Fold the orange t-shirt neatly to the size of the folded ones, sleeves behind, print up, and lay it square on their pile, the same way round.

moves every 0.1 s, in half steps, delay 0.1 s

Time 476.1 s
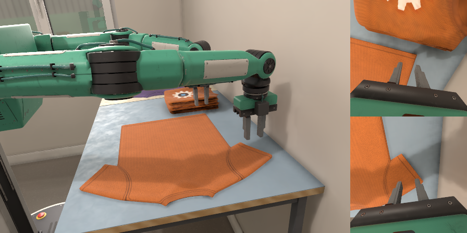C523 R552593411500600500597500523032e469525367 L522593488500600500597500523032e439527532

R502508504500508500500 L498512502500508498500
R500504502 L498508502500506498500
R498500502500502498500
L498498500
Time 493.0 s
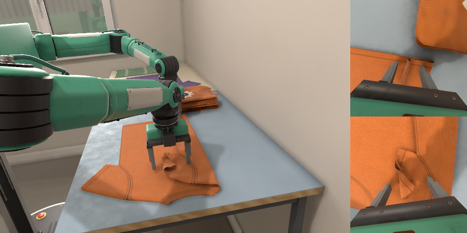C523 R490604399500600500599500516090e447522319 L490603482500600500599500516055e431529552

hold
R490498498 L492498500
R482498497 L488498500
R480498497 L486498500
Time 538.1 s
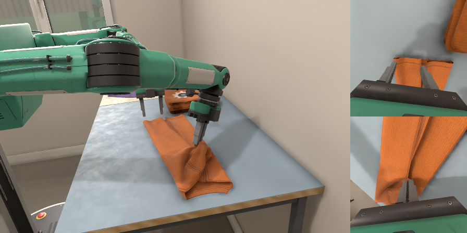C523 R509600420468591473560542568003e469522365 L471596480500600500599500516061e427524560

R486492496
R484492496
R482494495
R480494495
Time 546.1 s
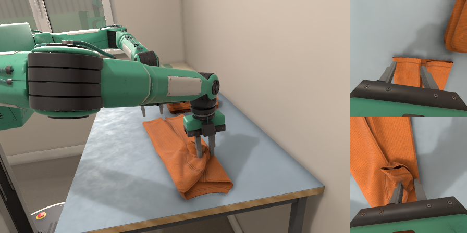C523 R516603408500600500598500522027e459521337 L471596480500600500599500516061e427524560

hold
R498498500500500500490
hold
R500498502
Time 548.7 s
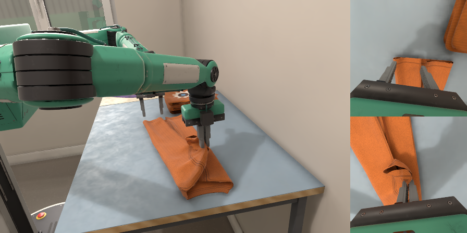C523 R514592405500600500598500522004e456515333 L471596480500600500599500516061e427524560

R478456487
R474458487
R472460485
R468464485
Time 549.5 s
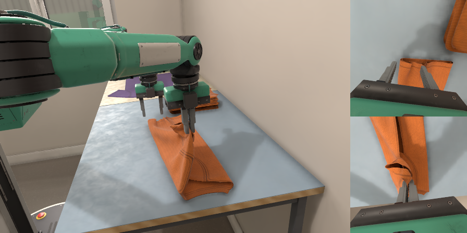C523 R504577399500600500598500522004e449509323 L471596480500600500599500516061e427524560

R464484485
R468486489
R470490491
R474492493
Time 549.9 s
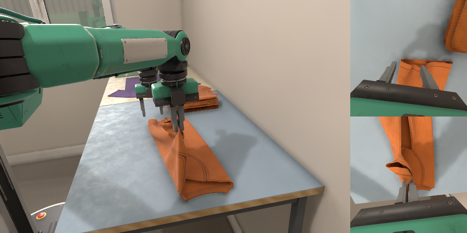C523 R497574396500600500598500522004e444508318 L471596480500600500599500516061e427524560

hold
R494498500
hold
hold
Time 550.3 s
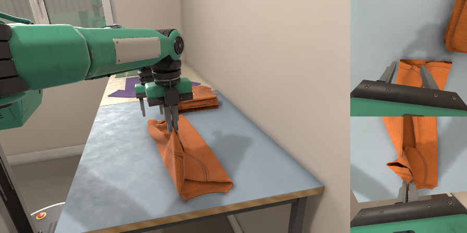C523 R494573395500600500598500522004e443509316 L471596480500600500599500516061e427524560

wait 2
R496496502
R488498500500500496500
R480500497500500494500
R472502495502500492500
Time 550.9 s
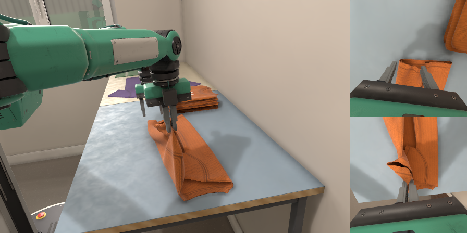C523 R492574394502600500598498522004e441509314 L471596480500600500599500516061e427524560

R468502495502500490500
R466504493502500488500
R464506495502500488500
R460508493502500488500
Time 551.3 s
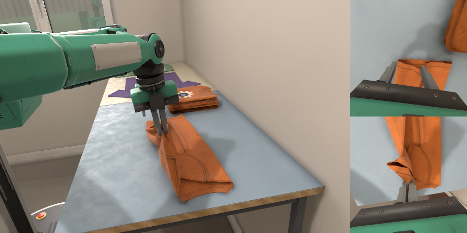C523 R485575393510599502597489522004e436511309 L471596480500600500599500516061e427524560

R458510493502500488500e473506477
R456512493502500486500e469508473
R456514493502500486500e471512477
R456516493504500486500
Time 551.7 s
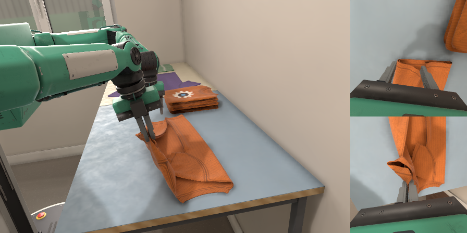C523 R477578391519598504596481522004e430512304 L471596480500600500599500516061e427524560

R458518493504500484500
R458520493502500484500
R458522493502500484500
R460524493502500484500
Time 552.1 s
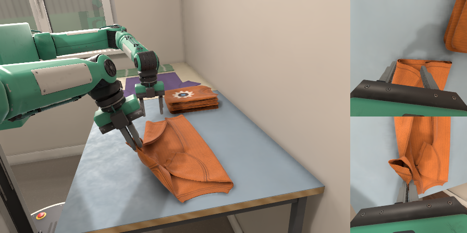C523 R469582389530595506593469521004e423516299 L471596480500600500599500516061e427524560

R460526493502500486500
R464526495502500486500
R476518497502500490500
hold
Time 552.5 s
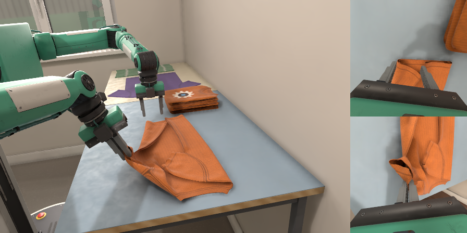C523 R461588388540591509589459521004e416521295 L471596480500600500599500516061e427524560

hold
R500498502
hold
hold
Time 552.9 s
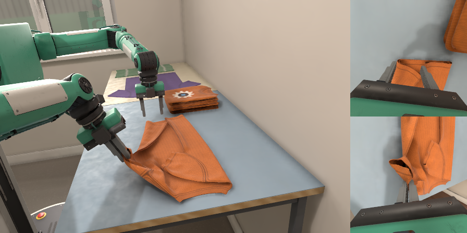C523 R461588388540591509589459520004e415521294 L471596480500600500599500516061e427524560

hold
R490500500500500504500
R484504500498498508500
R480506497498498512500
R478508497498500514500
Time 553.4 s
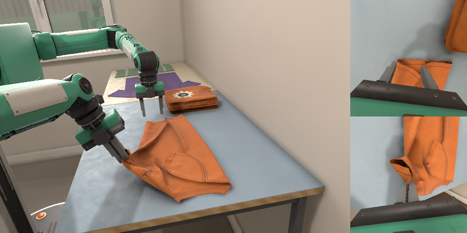C523 R459590387535593508591464521004e415521294 L471596480500600500599500516061e427524560

R476508497496500516500
R474512499495500518500
R474514499495500520500
R474516497495500520500
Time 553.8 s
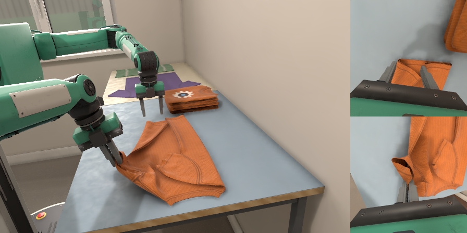C523 R454592387524597506594475522004e416521295 L471596480500600500599500516061e427524560

R474516499495500518500
R474518499496500516500e518494511
R476520499496500516500
R480520499498500514500
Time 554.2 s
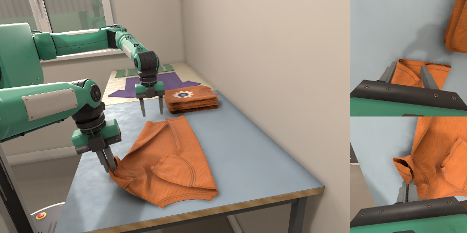C523 R449596386512599503597488523004e419521296 L471596480500600500599500516061e427524560

R480520501498500510500
R482518501498500506500
R486514502
R488512502
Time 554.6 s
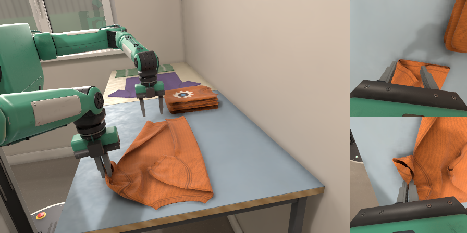C523 R446601386505600501597495523004e421521298 L471596480500600500599500516061e427524560

R492506502
R496502500
hold
hold
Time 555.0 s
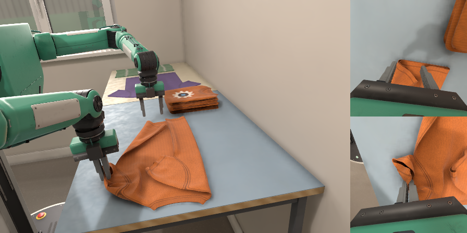C523 R445602386505600501597495523004e422522298 L471596480500600500599500516061e427524560

L498498500500500500495
L500498498500506500500
L504496492500512498495
L508496488500516498500
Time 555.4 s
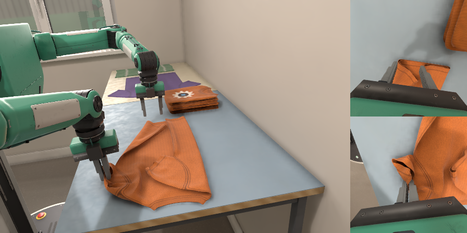C523 R445602386505600501597495523004e422522298 L472596479500600500599500511051e427524559

L510496486500520500496
L512498484500524500500
L513498482500524500495
L513500478500526500500e515498474
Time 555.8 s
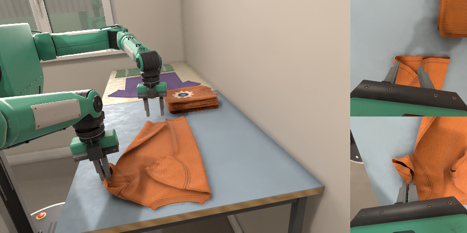C523 R445602386505600501597495523004e422522298 L474595476500600500600500497042e429524556

L515500476500528500495
L515500476500528498500
L513504478500528498497
L511504478500528500500
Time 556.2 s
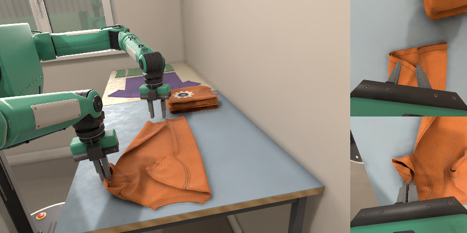C523 R445602386505600501597495523004e422522298 L478596470500600500597500474034e433524549

L513504478500526500500
L511506478500524500500
L509506480498522500500
L506504484498518498500
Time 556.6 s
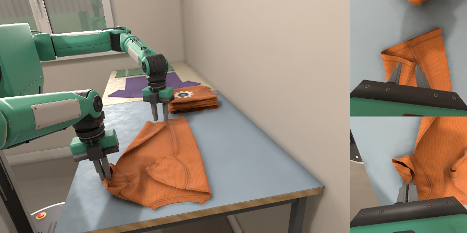C523 R445602386505600501597495523004e422522298 L480597466500600500591500459034e434525545

L504502488500514498500
L502502494
hold
hold
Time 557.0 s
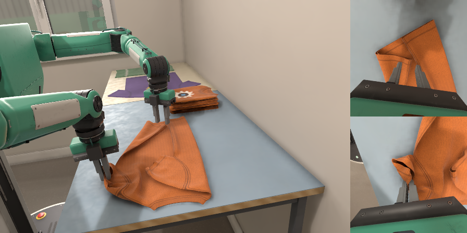C523 R445602386505600501597495523004e422522298 L482598463500600500587500451034e436527543

hold
L496502502
L496506502500500500497
L494512502
L492516502498500500497e500504500
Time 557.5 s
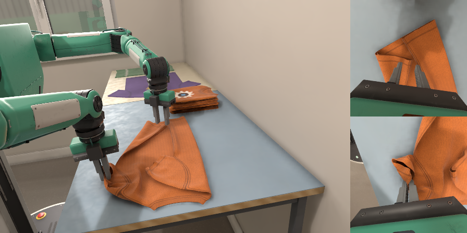C523 R445602386505600501597495523004e422522298 L481599464500600500587500452031e436527543

L492518502
L494516502
L494514502
L494510502500500500495
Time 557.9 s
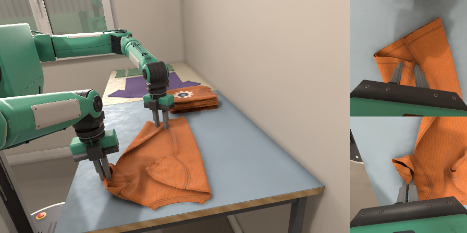C523 R445602386505600501597495523004e422522298 L480604464500600500587500452029e435528543

hold
L494500504500500500496
L494498504
L494498504500500500495
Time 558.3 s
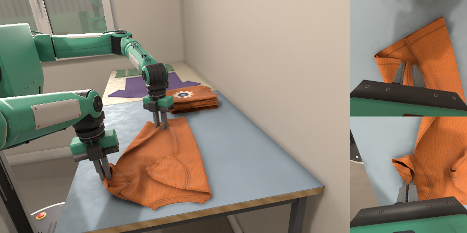C523 R445602386505600501597495523004e422522298 L479605464500600500587500452020e435529543

L494498504
L494498504500500500497
L494498504
L494498504500500500497
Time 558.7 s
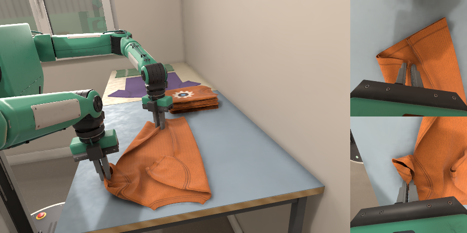C523 R445602386505600501597495523004e422522298 L479605464500600500587500452012e435529544

hold
L494498502500500500497
L494498502500500500495
hold
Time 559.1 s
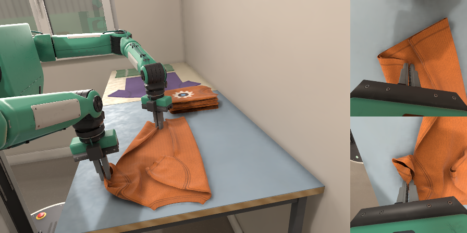C523 R445602386505600501597495523004e422522298 L478604465500600500588500452003e435529545

hold
L498500502
L498500502500500500490
hold
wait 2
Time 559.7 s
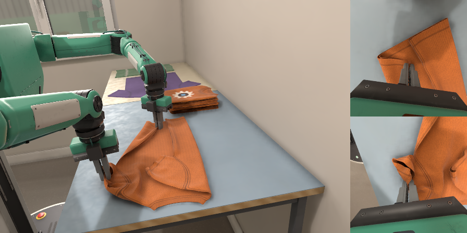C523 R445602386505600501597495523004e422522298 L478605465500600500588500452003e435529545

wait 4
L496490502500498496500
L494480502498494494500
L492474504498492494500
L490474504500490494500
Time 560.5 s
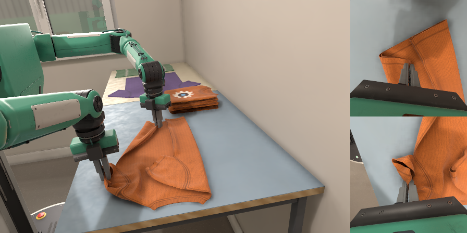C523 R445602386505600501597495523004e422522298 L477602465502600499589498454003e434528546

L486474504500488492500
L482474503498488490500
L478474505498488490500
L474474507498488490500
